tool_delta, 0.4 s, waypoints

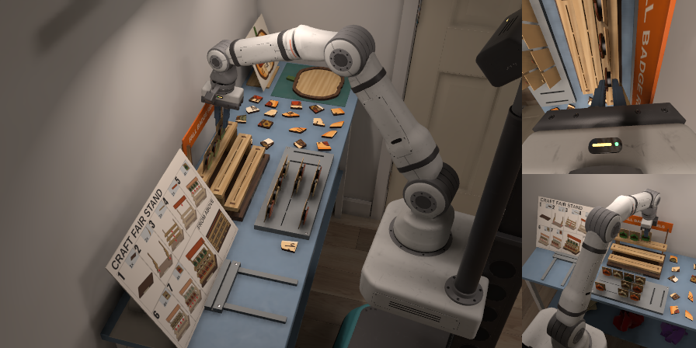R -122 1023 1424, -7 100 3, -96 -8 27, 12. Camera 2010, 0 65 76, 100 1 0

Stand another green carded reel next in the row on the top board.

R500499506500500500488
